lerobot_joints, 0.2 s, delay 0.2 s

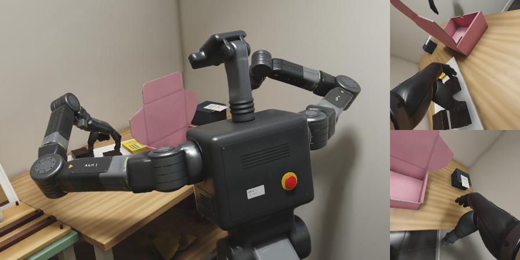R joints 101 60 -61 127 -105 98 -119, 449 -230 143, 0 0 -100, 100 0 0, 96, tips 15 -12 123, 21 106 124, 4 106 125, -13 107 122, -28 104 102. L joints 87 55 -57 83 108 -85 -58, 547 278 79, 14 0 -99, -9 100 -1, 76, tips 15 -1 124, 23 -92 126, 7 -92 125, -10 -40 66, -22 -39 59. Torso joints 179. Base. Camera -907 560 701, 85 -37 -37, -42 -90 -8
{"right_j1.pos": 101.1, "right_j2.pos": 60.5, "right_j3.pos": -61.1, "right_j4.pos": 127.0, "right_j5.pos": -105.1, "right_j6.pos": 97.7, "right_j7.pos": -118.8, "right_grip.pos": 100, "right_thumb_x.pos": 14.9, "right_thumb_y.pos": -12.0, "right_thumb_z.pos": 123.1, "right_index_x.pos": 21.1, "right_index_y.pos": 105.6, "right_index_z.pos": 124.2, "right_middle_x.pos": 3.9, "right_middle_y.pos": 106.3, "right_middle_z.pos": 125.3, "right_ring_x.pos": -12.6, "right_ring_y.pos": 106.7, "right_ring_z.pos": 121.6, "right_little_x.pos": -28.2, "right_little_y.pos": 104.3, "right_little_z.pos": 102.2, "left_j1.pos": 87.4, "left_j2.pos": 54.9, "left_j3.pos": -57.3, "left_j4.pos": 83.5, "left_j5.pos": 108.1, "left_j6.pos": -85.1, "left_j7.pos": -58.3, "left_grip.pos": 79, "left_thumb_x.pos": 14.5, "left_thumb_y.pos": -1.0, "left_thumb_z.pos": 124.5, "left_index_x.pos": 23.4, "left_index_y.pos": -92.4, "left_index_z.pos": 125.9, "left_middle_x.pos": 6.5, "left_middle_y.pos": -92.3, "left_middle_z.pos": 125.0, "left_ring_x.pos": -10.1, "left_ring_y.pos": -39.9, "left_ring_z.pos": 65.9, "left_little_x.pos": -21.7, "left_little_y.pos": -39.3, "left_little_z.pos": 59.4, "t1.pos": 179.3, "forward.pos": 0.0, "left.pos": 0.0, "turn_left.pos": 0.0}

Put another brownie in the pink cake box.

{"right_j1.pos": 101.0, "right_j2.pos": 60.6, "right_j3.pos": -61.1, "right_j4.pos": 127.2, "right_j5.pos": -105.1, "right_j6.pos": 97.6, "right_j7.pos": -118.7, "right_grip.pos": 100, "right_thumb_x.pos": 14.9, "right_thumb_y.pos": -12.0, "right_thumb_z.pos": 123.1, "right_index_x.pos": 21.1, "right_index_y.pos": 105.6, "right_index_z.pos": 124.2, "right_middle_x.pos": 3.9, "right_middle_y.pos": 106.3, "right_middle_z.pos": 125.3, "right_ring_x.pos": -12.6, "right_ring_y.pos": 106.7, "right_ring_z.pos": 121.6, "right_little_x.pos": -28.2, "right_little_y.pos": 104.3, "right_little_z.pos": 102.2, "left_j1.pos": 91.9, "left_j2.pos": 41.7, "left_j3.pos": -59.5, "left_j4.pos": 66.6, "left_j5.pos": 105.0, "left_j6.pos": -88.2, "left_j7.pos": -63.9, "left_grip.pos": 80, "left_thumb_x.pos": 14.5, "left_thumb_y.pos": -0.9, "left_thumb_z.pos": 124.5, "left_index_x.pos": 23.4, "left_index_y.pos": -92.6, "left_index_z.pos": 125.8, "left_middle_x.pos": 6.5, "left_middle_y.pos": -92.4, "left_middle_z.pos": 125.0, "left_ring_x.pos": -10.2, "left_ring_y.pos": -39.9, "left_ring_z.pos": 65.9, "left_little_x.pos": -21.2, "left_little_y.pos": -39.5, "left_little_z.pos": 58.9, "t1.pos": 180.1, "forward.pos": 0.0, "left.pos": -0.1, "turn_left.pos": 0.0}
